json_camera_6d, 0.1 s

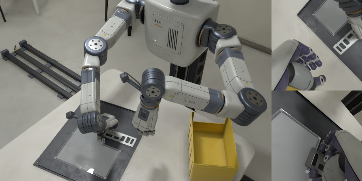R -128 180 1190, 1 72 70, 40 -64 65, 24, tips 16 20 107, 17 74 107, 6 44 68, -10 40 60, -21 40 54. L 39 108 1004, 26 22 94, 48 -88 7, 19, tips 15 -29 125, 21 -63 125, 4 -64 125, -12 -64 122, -27 -67 109. Camera 959, -1 -71 -70
{"right": {"position": [-0.128, 0.180, 1.190], "rotation": [-0.918, -0.270, 0.292, 0.398, -0.645, 0.653], "gripper": 0.024, "thumb": [0.016, 0.020, 0.107], "index": [0.017, 0.074, 0.107], "middle": [0.006, 0.044, 0.068], "ring": [-0.010, 0.040, 0.060], "little": [-0.021, 0.040, 0.054]}, "left": {"position": [0.039, 0.108, 1.004], "rotation": [-0.840, -0.431, 0.331, 0.478, -0.875, 0.074], "gripper": 0.019, "thumb": [0.015, -0.029, 0.125], "index": [0.021, -0.063, 0.125], "middle": [0.004, -0.064, 0.125], "ring": [-0.012, -0.064, 0.122], "little": [-0.027, -0.067, 0.109]}}

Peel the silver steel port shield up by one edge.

{"right": {"position": [-0.130, 0.179, 1.191], "rotation": [-0.916, -0.284, 0.284, 0.401, -0.621, 0.673], "gripper": 0.009, "thumb": [0.016, 0.027, 0.105], "index": [0.018, 0.066, 0.105], "middle": [0.006, 0.044, 0.065], "ring": [-0.010, 0.041, 0.057], "little": [-0.021, 0.041, 0.054]}, "left": {"position": [0.038, 0.108, 1.004], "rotation": [-0.840, -0.431, 0.331, 0.478, -0.875, 0.073], "gripper": 0.019, "thumb": [0.015, -0.029, 0.125], "index": [0.021, -0.063, 0.125], "middle": [0.004, -0.064, 0.125], "ring": [-0.012, -0.064, 0.122], "little": [-0.027, -0.067, 0.109]}}
